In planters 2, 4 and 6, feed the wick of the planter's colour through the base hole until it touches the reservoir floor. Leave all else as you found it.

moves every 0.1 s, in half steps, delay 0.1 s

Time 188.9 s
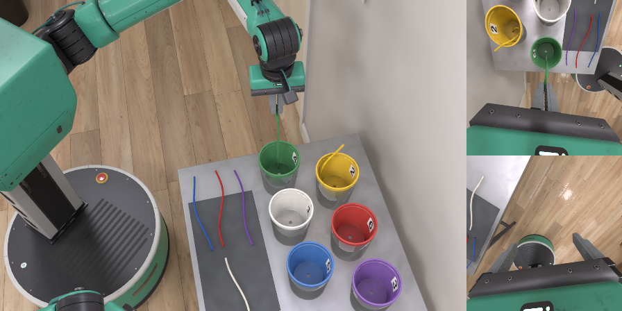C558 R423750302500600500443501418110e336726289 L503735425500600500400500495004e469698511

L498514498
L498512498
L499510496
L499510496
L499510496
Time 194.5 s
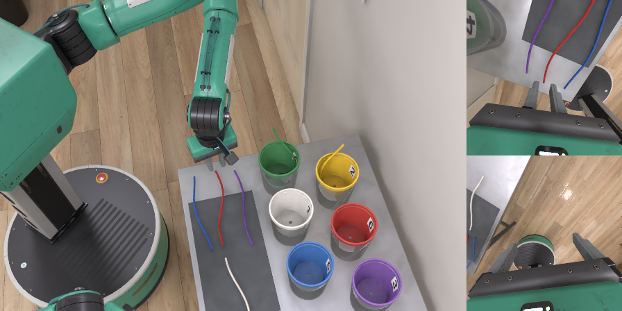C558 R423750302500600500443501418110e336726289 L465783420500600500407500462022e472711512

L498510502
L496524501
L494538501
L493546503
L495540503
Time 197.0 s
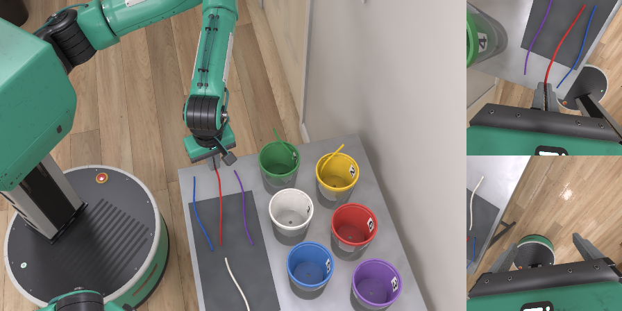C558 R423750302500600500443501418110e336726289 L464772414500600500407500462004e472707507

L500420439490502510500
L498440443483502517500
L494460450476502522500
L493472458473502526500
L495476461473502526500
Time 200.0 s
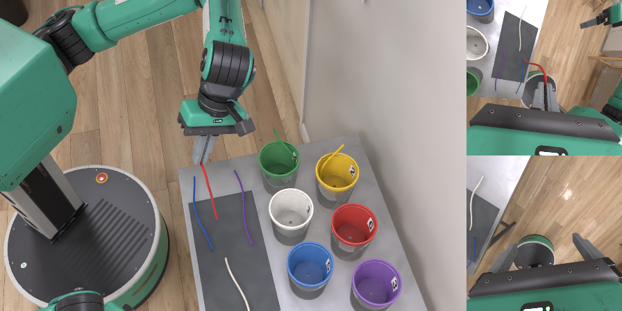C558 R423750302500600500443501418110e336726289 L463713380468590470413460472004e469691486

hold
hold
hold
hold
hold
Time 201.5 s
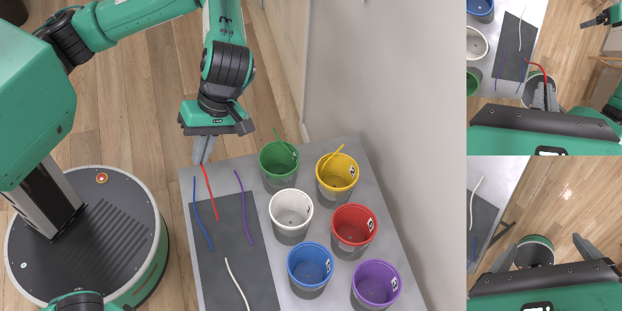C558 R423750302500600500443501418110e336726289 L463713380468590470413460472004e469691486

hold
hold
hold
hold
hold
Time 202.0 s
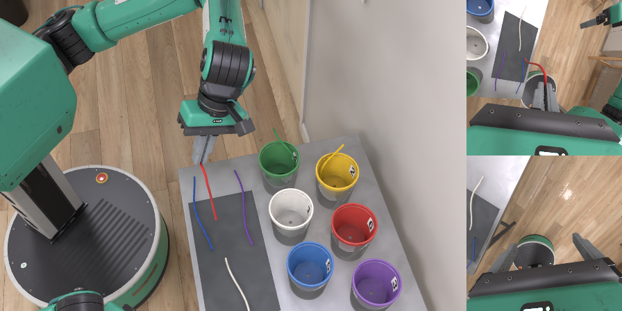C558 R423750302500600500443501418110e336726289 L463713380468590470413460472004e469691486

L502498502
L504498501500498500500
L508498499500494500500
L514498498500492500500
L523498498500488500500
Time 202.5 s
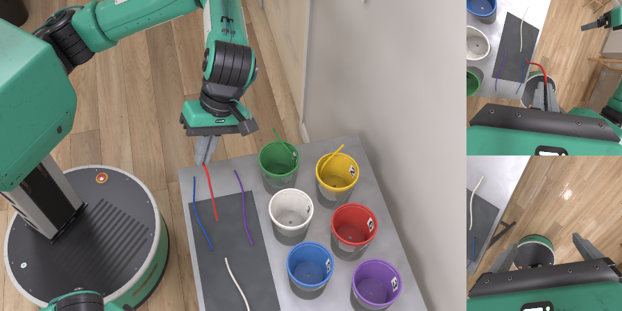C558 R423750302500600500443501418110e336726289 L465713380469590469414460469004e469691486

L529500495500482500500
L540498493500478500500
L548498492500474500500
L554498491500470498500
L558500492500468498500e497492491
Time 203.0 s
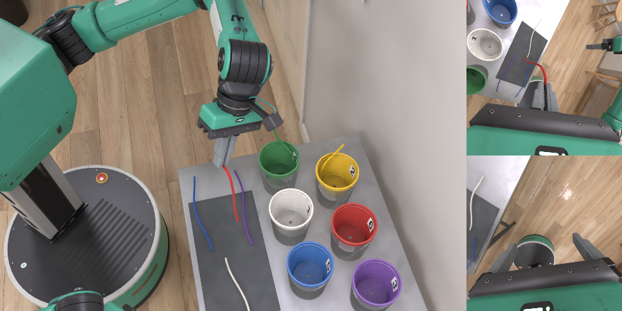C558 R423750302500600500443501418110e336726289 L475713378475590464421460454004e469691485

L563498491498466500500e498492487
L565498489498464500500e496494485
L565500489500464498500
L565498489500462498500
L565496491500462500500
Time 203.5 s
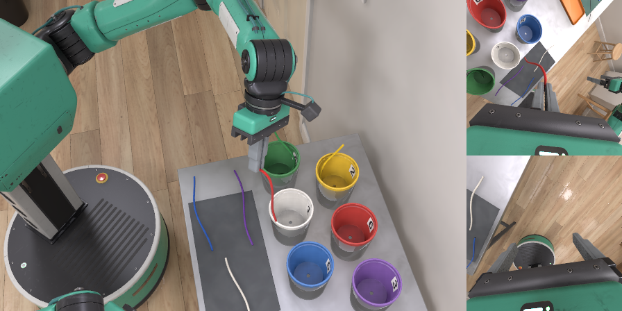C558 R423750302500600500443501418110e336726289 L492713375488590458439460431004e468689483

L566498491500464500500
L565500491500464498500
L565500491498464498500e495494469
L564502493498464498500e496494467
L562506493500464500500e497500461
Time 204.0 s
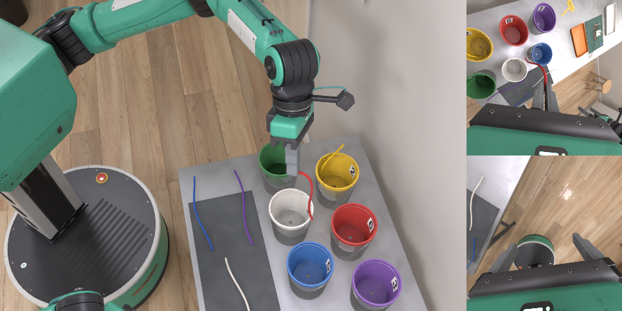C558 R423750302500600500443501418110e336726289 L510713372502590456465460415004e467688477

L558514494500468500500e499508461
L554520493500472498500
L547528496500474498500
L537534496500478500500
L529538499498484500500
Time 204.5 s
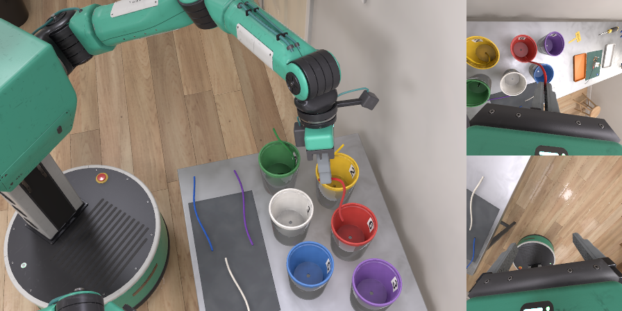C558 R423751302500600500443501418110e336726288 L525719370514590459489460409004e467690469

L518542499498488498500
L512540500500492498500
L508536501500496500500
L504528501500498500500e503512492
L500520502
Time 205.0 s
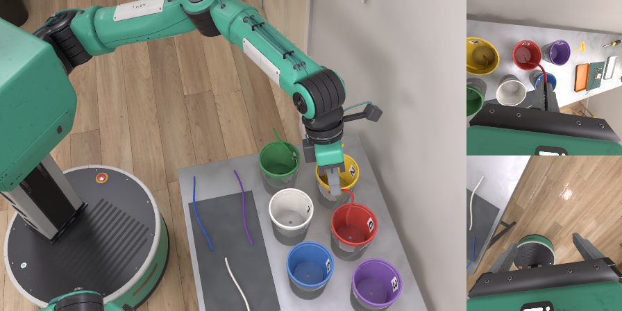C558 R423750302500600500443501418110e336726288 L529729369517590460496460409004e469695469

L496512501
L497508504
hold
hold
hold
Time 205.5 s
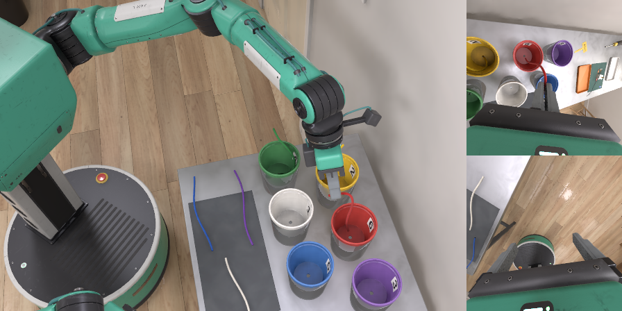C558 R423750302500600500443501418110e336726288 L529732369518590460496460408004e469695469

hold
hold
hold
hold
hold
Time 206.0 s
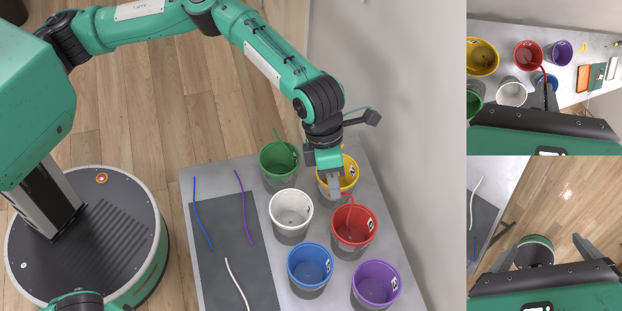C558 R423750302500600500443501418110e336726288 L529732369518590460496460408004e469695469

hold
hold
hold
hold
hold
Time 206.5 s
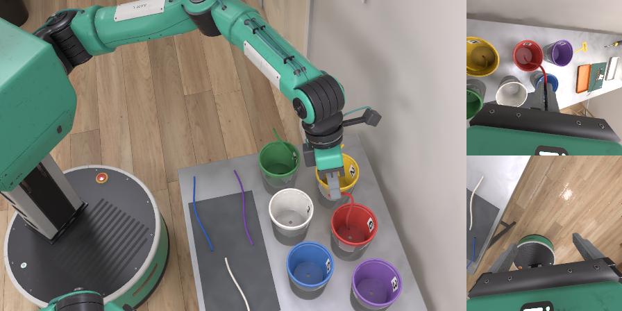C558 R423750302500600500443501418110e336726288 L529732369518590460496460408004e469695469

hold
hold
hold
hold
hold
hold
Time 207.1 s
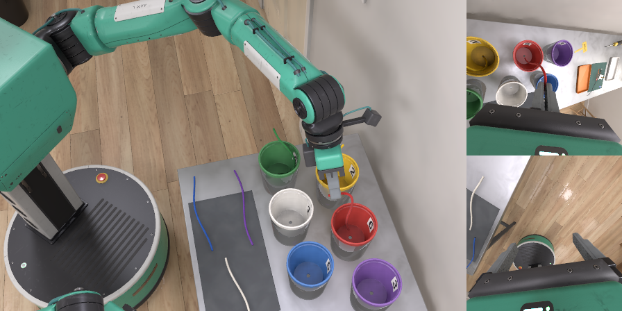C558 R423750302500600500443501418110e336726288 L529732369518590460496460408004e469695469

hold
hold
hold
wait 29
L498500502
L498502502
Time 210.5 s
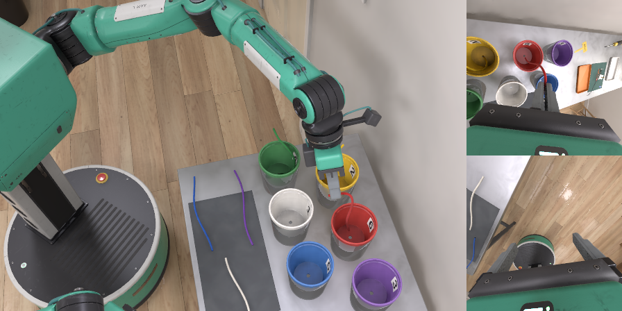C558 R423750302500600500443501418110e336726288 L529732369518590460496460408004e469695469

L498502502
L498504502
L498506502
L498508502
L498510502
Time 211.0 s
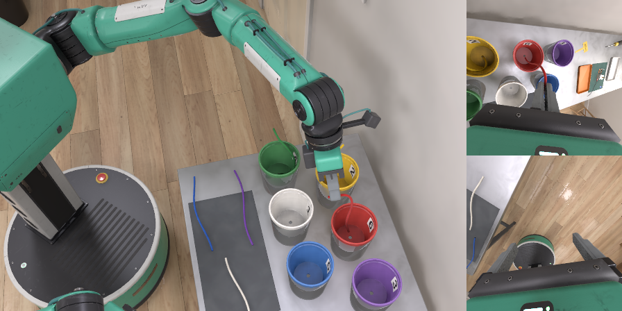C558 R423750302500600501443501418110e336726288 L529734369518590460496460408004e469696470

L498510502
L500512500
L500512500
L502510500
L502510500
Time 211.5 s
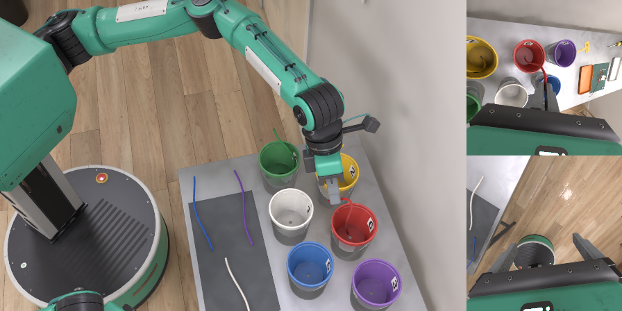C558 R423750302500600501443501418110e336726288 L530737368518590460496460408004e470698470

L504510501
L504510501
L504510501
L502508500
L502506500
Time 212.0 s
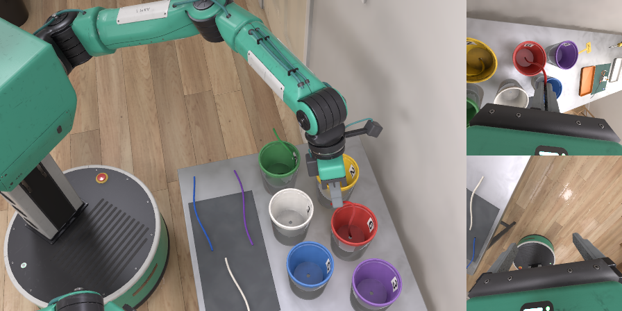C558 R423750302500600500443501418110e336726288 L531740368518590460496460408004e470699469

L502504500
L502504502
L500502502
L500502502
hold
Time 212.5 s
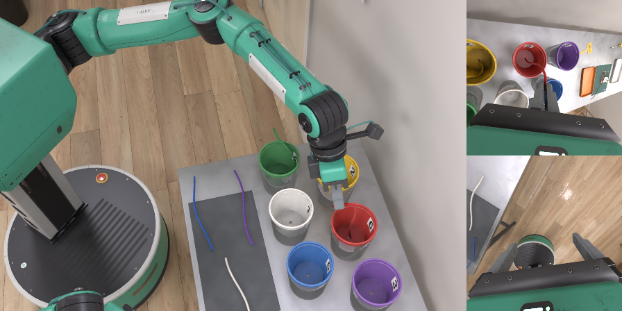C558 R423750302500600500443501418110e336726288 L532742368518590460496460408004e471701468

hold
hold
L495510503
L495522503
L495532503e503512496
L493534503
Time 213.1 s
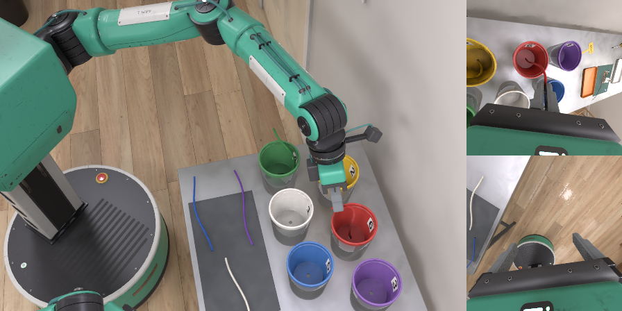C558 R423750302500600500443501418110e336726288 L532745368518590460496460408004e471702469

L493532503
L493532505
L491534503
L487534502
L486532502
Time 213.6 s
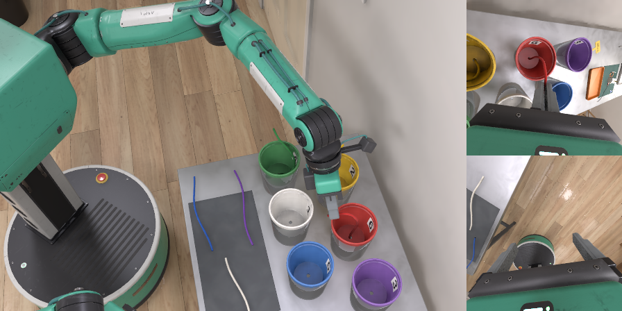C558 R423750302500600500443501418110e336726288 L530755368518590460496460408004e472705471

L487526502
L491514503
hold
hold
hold
hold
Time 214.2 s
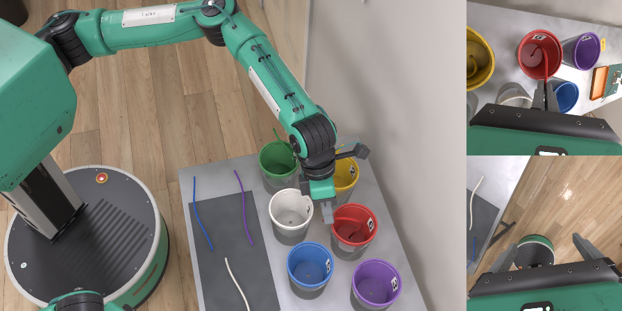C558 R423750302500600500443501418110e336726288 L528760368518590460496460408004e473707473

L498498502500500500518
hold
hold
hold
hold
hold
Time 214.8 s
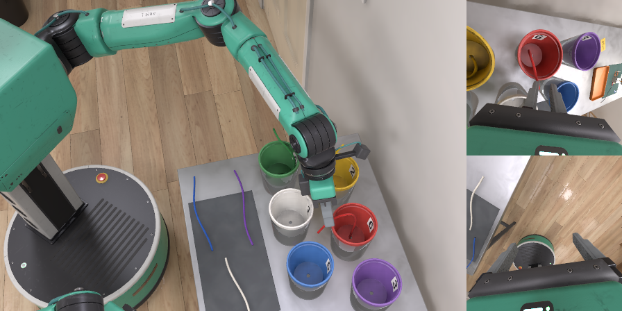C558 R423750302500600500443501418110e336726288 L528760368517590460496460408022e473707473

hold
L500480502e496490489
L498458502500500500522
L488430508
L477416516500500500540
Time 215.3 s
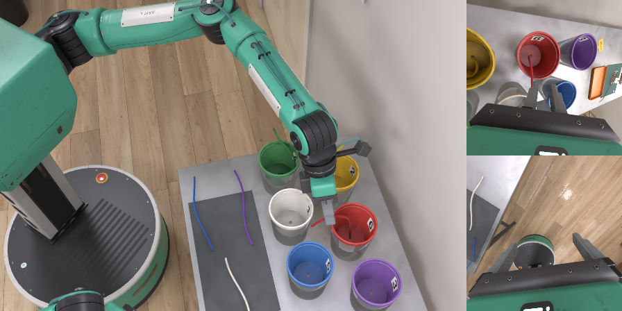C558 R424750302500600500443501418110e336726288 L529756368518590460496460408032e472704472

L463412526500500500540
L452424532500500500540e490456537
L458444529500500500526
L472462520
L486482510
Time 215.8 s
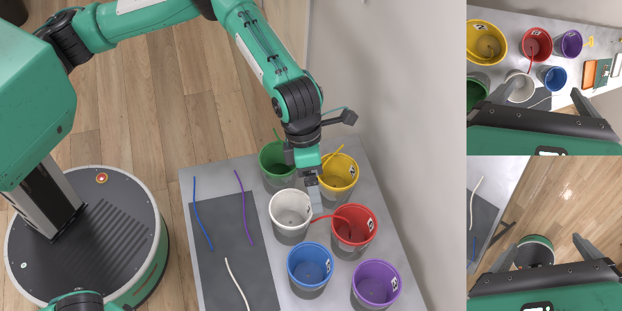C558 R423750302500600500443501418110e336726288 L520736374518590460496460409110e470694481

hold
hold
hold
L480506497503498496500
L461514491505498493500
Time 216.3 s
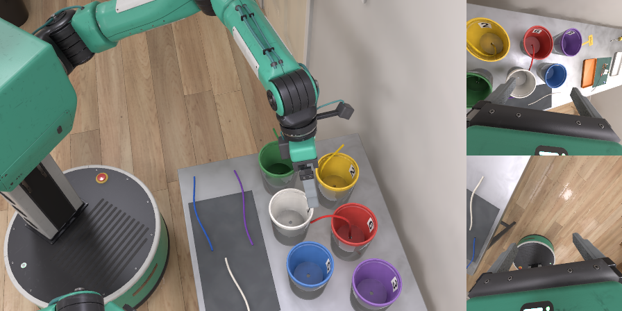C558 R423750302500600501443501418110e336726289 L518734375518590460496460408110e470693483

L440522485508496489500
L424528483511496486500
L416534481511496484500e484468475
L414534481513496484500
L414532479513494484500
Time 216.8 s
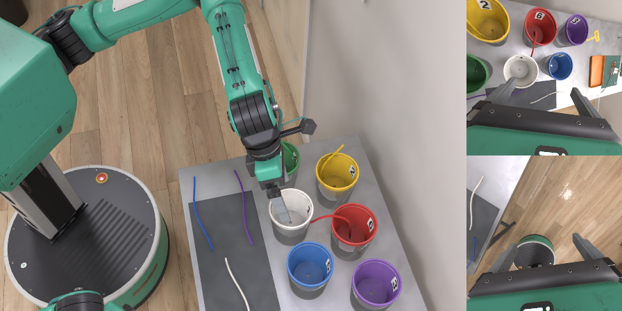C558 R423750302500600500443501418110e336726288 L503741371529590467496467406110e467687481

L414534479513494484500
L416532481511496484500
L420532484511496484500e474474439
L437524487510496488500e475478445
L457514490508498491500
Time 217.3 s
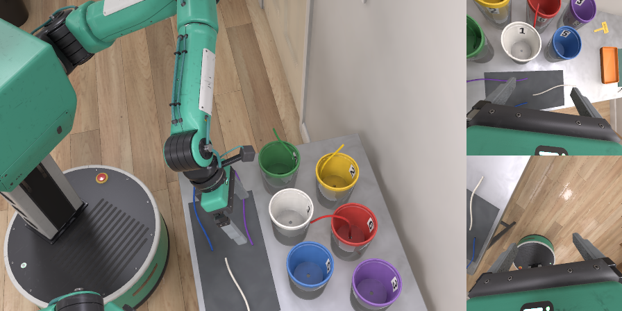C558 R423750302500600501443501418110e336726289 L481750366543588479496478402110e461679469

L478506496
L491502503
hold
hold
L500498502
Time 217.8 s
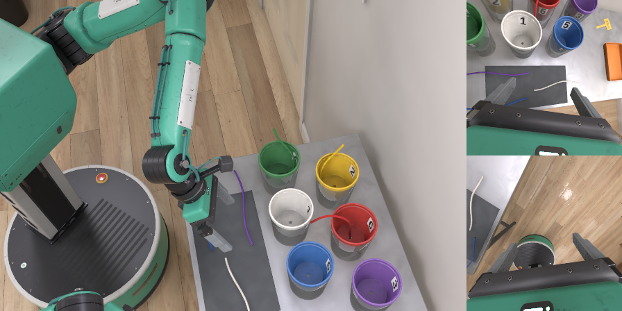C558 R423750302500600501443501418110e336726289 L475753365547586482496482402110e458677464

hold
hold
L502498502
hold
hold
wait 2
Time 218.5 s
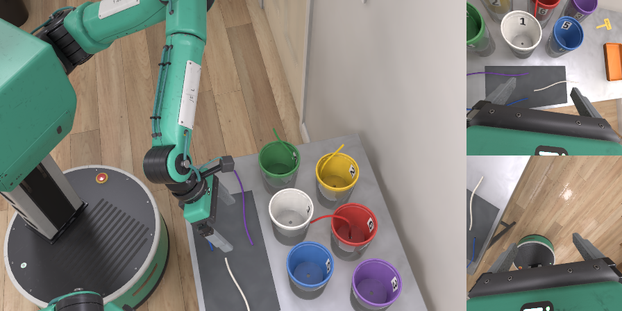C558 R423750302500600501443501418110e336726289 L476753365547586482496482402110e459677464

hold
hold
hold
hold
hold
